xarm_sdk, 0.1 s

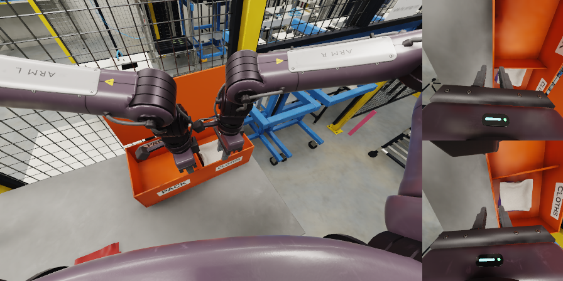R 410 -74 185, -2 9 -100, 97 25 0, 27. L 374 39 183, 2 -9 -100, 97 26 0, 27. Base. Head -6 53. Camera 130 -8 628, 60 -6 -80, -10 -100 0
right.set_servo_cartesian([409.7, -74.3, 184.8, 179.9, -5.0, 104.7])
right.set_gripper_position(211)
left.set_servo_cartesian([374.0, 39.3, 183.2, -179.9, 5.1, 104.8])
left.set_gripper_position(212)
base.move(0.0, 0.0, 0.0)
head.move(-5.6, 52.7)

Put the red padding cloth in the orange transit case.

right.set_servo_cartesian([373.8, -61.6, 178.2, 179.9, -5.0, 103.7])
left.set_servo_cartesian([340.3, 52.8, 175.7, -179.9, 5.1, 103.3])
base.move(-0.2, 0.2, 0.0)
